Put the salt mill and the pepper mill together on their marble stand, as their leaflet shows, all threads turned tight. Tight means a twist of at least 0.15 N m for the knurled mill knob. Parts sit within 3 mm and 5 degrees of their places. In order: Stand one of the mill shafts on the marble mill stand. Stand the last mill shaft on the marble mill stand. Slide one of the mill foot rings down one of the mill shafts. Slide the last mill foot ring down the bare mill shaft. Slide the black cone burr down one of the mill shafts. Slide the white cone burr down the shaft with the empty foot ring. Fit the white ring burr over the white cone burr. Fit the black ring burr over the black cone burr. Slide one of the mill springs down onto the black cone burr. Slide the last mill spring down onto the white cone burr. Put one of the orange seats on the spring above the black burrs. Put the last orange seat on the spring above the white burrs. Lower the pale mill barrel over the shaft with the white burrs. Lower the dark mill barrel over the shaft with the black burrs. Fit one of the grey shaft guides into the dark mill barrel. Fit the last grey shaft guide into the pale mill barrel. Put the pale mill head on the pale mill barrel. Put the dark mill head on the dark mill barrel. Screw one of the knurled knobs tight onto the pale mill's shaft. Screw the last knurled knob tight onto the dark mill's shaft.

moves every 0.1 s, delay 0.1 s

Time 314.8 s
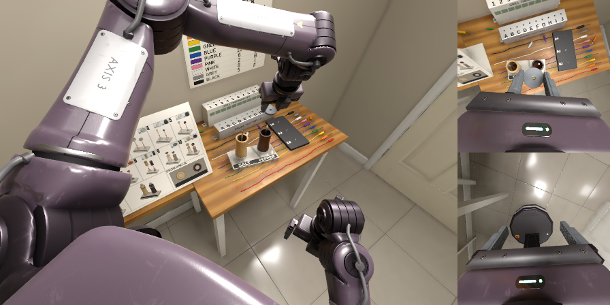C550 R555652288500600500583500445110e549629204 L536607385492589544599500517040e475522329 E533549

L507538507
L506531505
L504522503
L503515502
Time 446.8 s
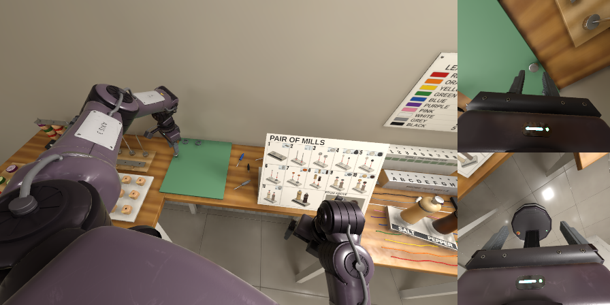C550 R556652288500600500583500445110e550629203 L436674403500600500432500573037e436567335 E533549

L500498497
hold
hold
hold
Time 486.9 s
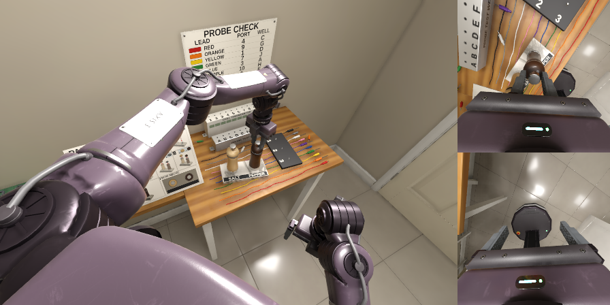C550 R555652288500600500583500445110e549629203 L530649386500600500581500441032e480559335 E533549

L498499497500450500500e504501500
L499498498501451500500
L500499498500451500500e507500498
L499500497500450500500
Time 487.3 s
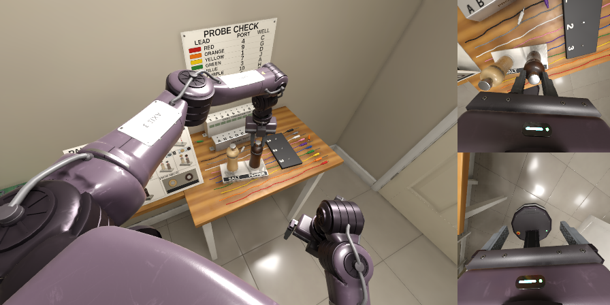C550 R555652288500600500583500445110e549629203 L530649386500600500599500513032e480559335 E533549

L500498498500450500500e505500498
L499499497499450500500
L500498498500450500500e507502498
L499500497500450501500
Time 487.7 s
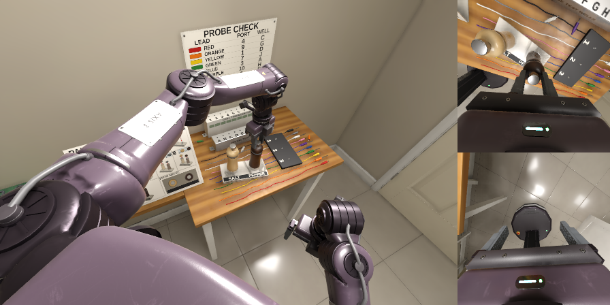C550 R555652288500600500583500445110e549629203 L530649386501600500562500578032e480559335 E533549

L499499497500450500500e505501499
L499499497500450500500
L499498498500450500500e505501498
L499499497500450500500e504499499
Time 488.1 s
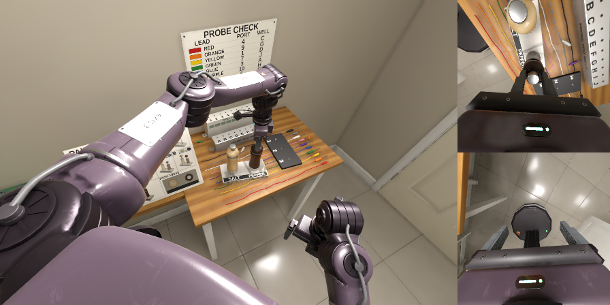C550 R555653288500600500583500445110e549629203 L530649386500600500490500600032e480560335 E533549

L499498498500452500500
L499499497500463500500e505501499
L499500496500475500500
L499498498500488500500
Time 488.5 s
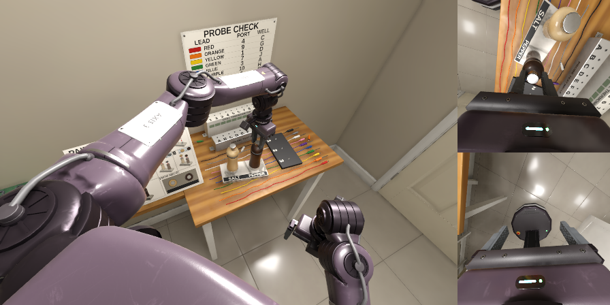C550 R555652288500600500583500445110e549629203 L530649386500600500434500575032e479559335 E533549

hold
L499499497500500500500
L499499497500500500482
hold
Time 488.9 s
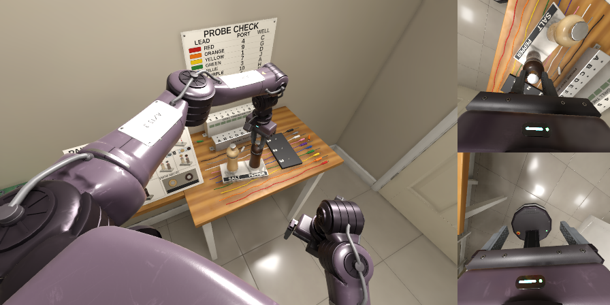C550 R555652288500600500583500445110e549629203 L530649386500600500429500570032e479559335 E533549

hold
hold
hold
hold
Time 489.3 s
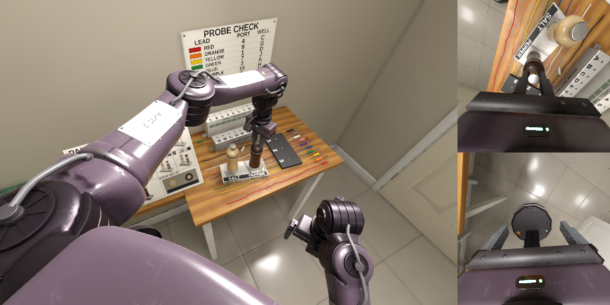C550 R555652288500600500583500445110e549629203 L530649386500600500429501570024e479559335 E533549

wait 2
L499499498500512500500
L499499498500527500500
L500499498501540500500
L500499498501548500500
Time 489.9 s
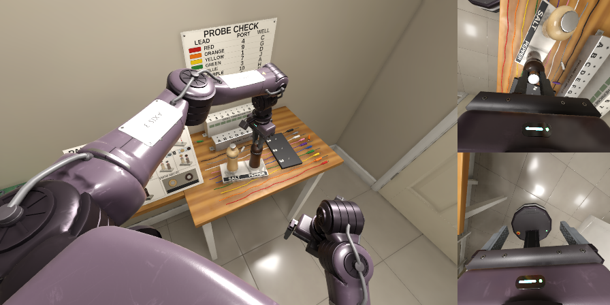C550 R555652288500600500583500445110e549629203 L530649386500600500459501591024e480558335 E533549

L499499498501552500500e505490499
Re499500503 L499499498501553500500
L499499498501553500500
L499499498500553500500
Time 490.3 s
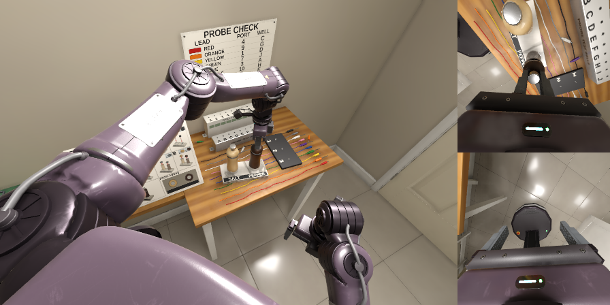C550 R555652288500600500583500445110e549629203 L530649386501600500537500593024e480554335 E533549

L499499498500553500500
L499499498501553500500e505499499
Re500499502 L499499498501553500500e505504498
L499499498501550500500e504504499
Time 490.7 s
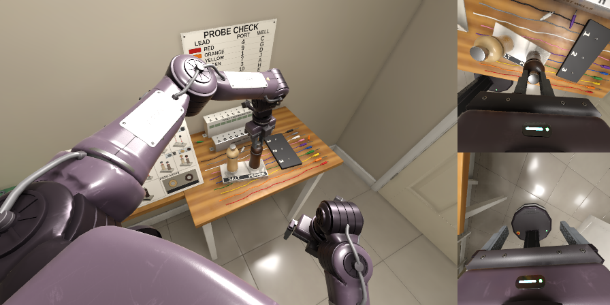C550 R555653288500600500583500445110e549629203 L530650386500600500593500537024e480553335 E533549

Re500504504 L499499498501539500500
L499499499500525500500
L499499498500513500500
hold
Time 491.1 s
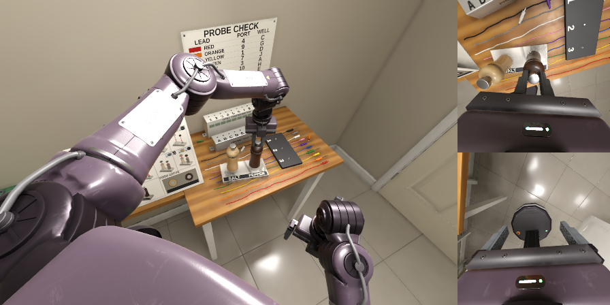C550 R555652288500600500583500445110e549629203 L530649386501600500600499495024e480552335 E533549

hold
L499499498500508500500
L499499498500515500500
L500499498500518501500e508506498
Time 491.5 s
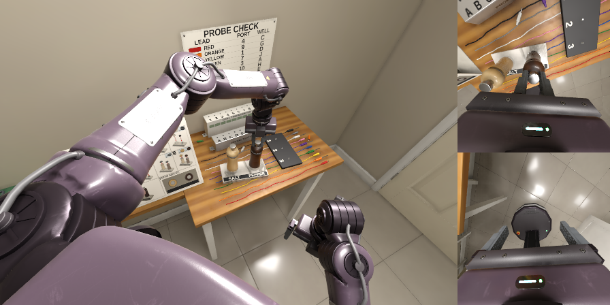C550 R555652288500600500583500445110e549629203 L530649386501600500599499483024e480551335 E533549

Re500500503 L500499498500517501500
L499499498500513500500
L499499498500508500500
L499499497501506500500
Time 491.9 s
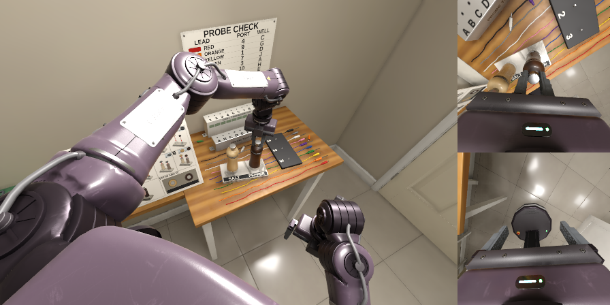C550 R555652288500600500583500445110e549629203 L530649386500600500593499464024e480551335 E533549

L499499497501506500500
L499499498500506500500
L499499499500507500500e506507499
Re500499503 L499499498500511501500
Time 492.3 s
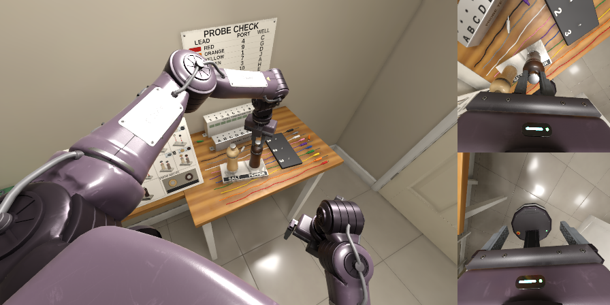C550 R555653288500600500583500445110e549629203 L530650386501600500589500455024e480552335 E533549

L499499498500516500500
L499499498500518500500
L499499498500518500500e505504499
L499499498500518500500
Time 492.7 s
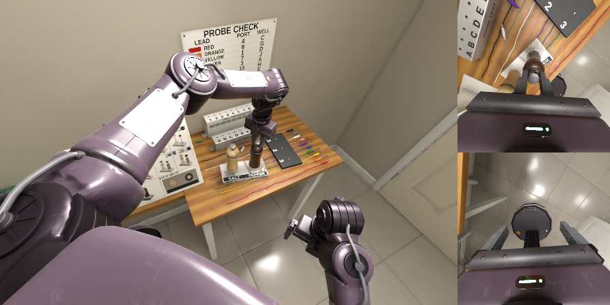C550 R555652288500600500583500445110e549629203 L530649386501600500576499435024e480552335 E533549

L499499498500517500500
L500499498500496500500
hold
hold
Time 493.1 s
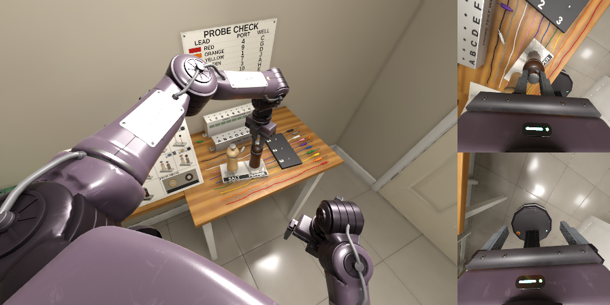C550 R555652288500600500583500445110e549629203 L530649386501600499573499432024e480553335 E533549

R500499499 L499499498
hold
L499499498500503500500
L499499498500514500500
L499499498501526500500e503501500
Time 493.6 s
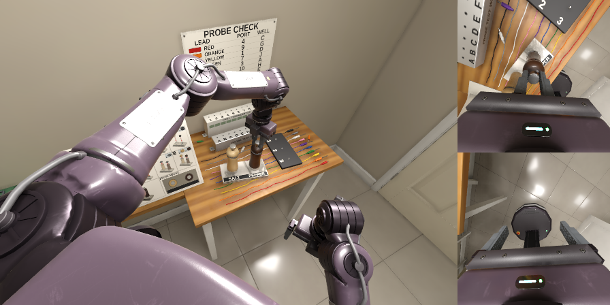C550 R555652288500600500583500445110e549629203 L530649386501600499567499426024e480552335 E533549

L500499498501536500500
L500499497500541500500e506503498
L500499497500535500500
L499499498500524500510e504504498
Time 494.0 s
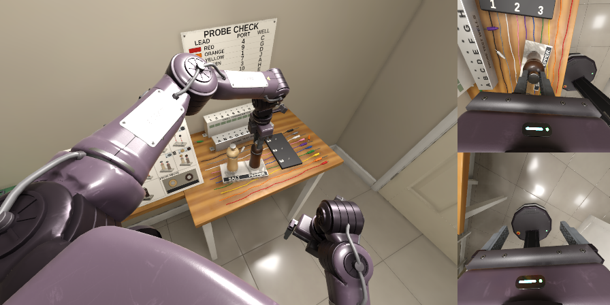C550 R555652288500600500583500445110e549629203 L530649386501600500520500402024e480552335 E533549

L499499498500513500500
hold
hold
hold
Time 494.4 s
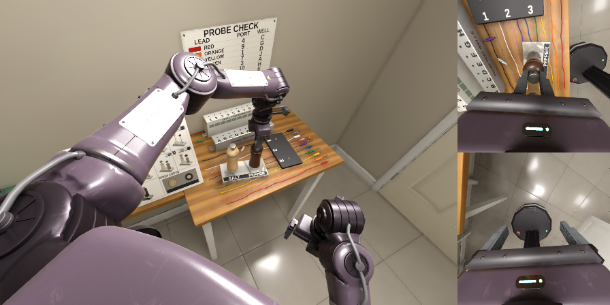C550 R555651288500600500583500445110e549629203 L530648386501600500510500400034e480551335 E533549

hold
hold
hold
L500492498
L500484497
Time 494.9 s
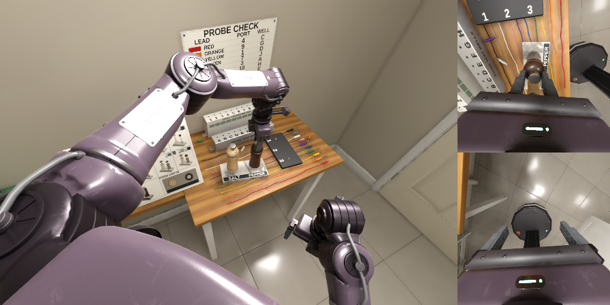C550 R555651288500600500583500445110e549629203 L530647386500600500509500400034e480551335 E533549

L499474496
L499467494500500500540
L502467485500500500540
L503472474500500500540
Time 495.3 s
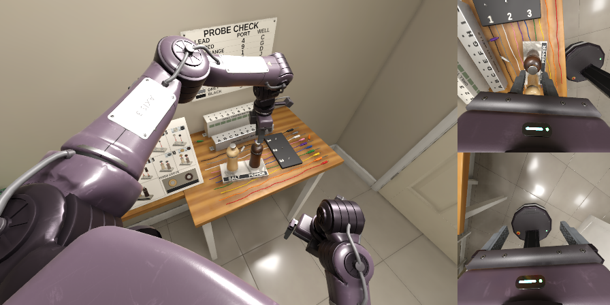C550 R555651288500600500583500445110e549629203 L531635383501600500509500400034e475543336 E533549

L505478462500500500540
L507483455500500500540
L507484452500500500540
L507484453500500500528e494485498
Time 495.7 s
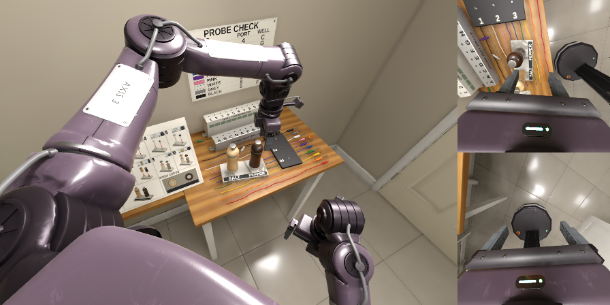C550 R555651288500600500583500445110e549629203 L533626365501600500509500400074e467536336 E533549

L507486458e499485497
L506488463e502489497
L504491471e503491497
L503494480e505490496
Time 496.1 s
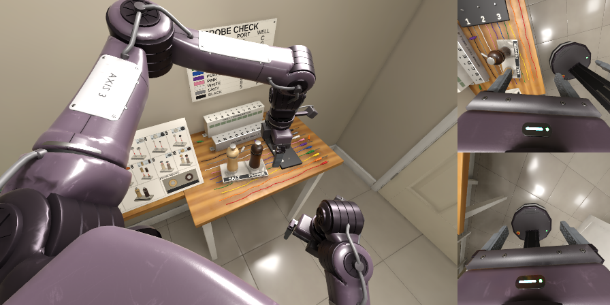C550 R555652288500600500583500445110e549629203 L536622350501600501509501400090e465531335 E533549

L501496488e505493497
L501497492499500500500
hold
hold
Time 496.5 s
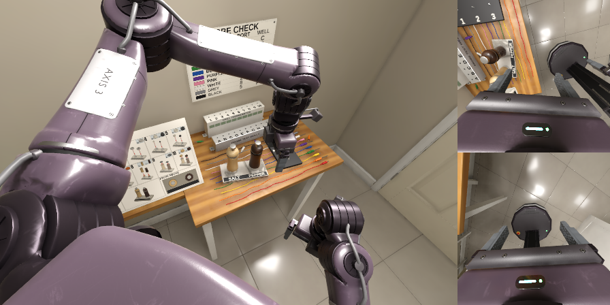C550 R555652288500600500583500445110e549629203 L536621346501600500509500400090e466529334 E533549

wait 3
L500499499
L500499500
hold
L500500499
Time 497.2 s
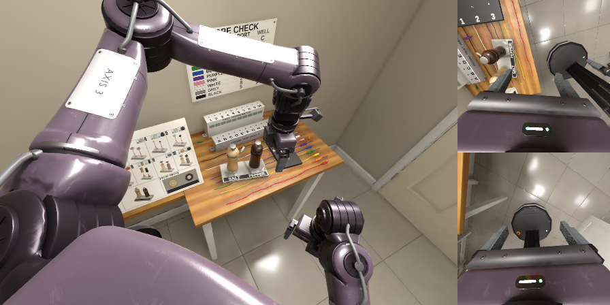C550 R555652288500600500583500445110e549629203 L536621346501600500509499400090e466529334 E533549

hold
hold
hold
hold
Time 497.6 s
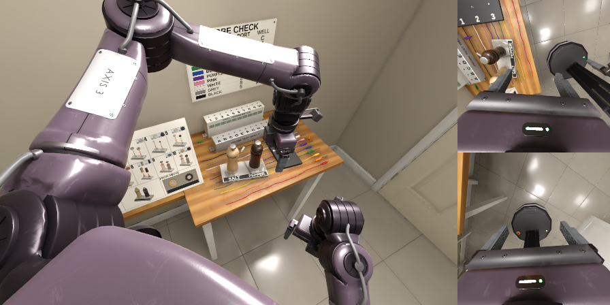C550 R555652288500600500583500445110e549629203 L536621346501600500509499400090e466529334 E533549

hold
hold
hold
hold
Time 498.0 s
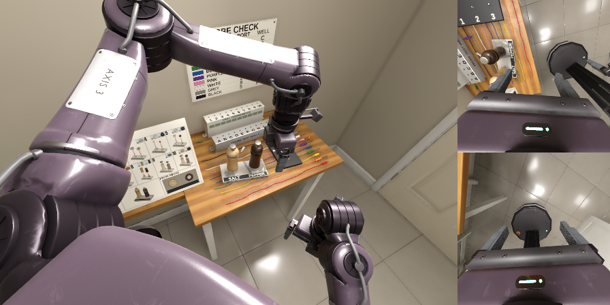C550 R555652288500600500583500445110e549629203 L536621346501600500509499400090e466529334 E533549

done
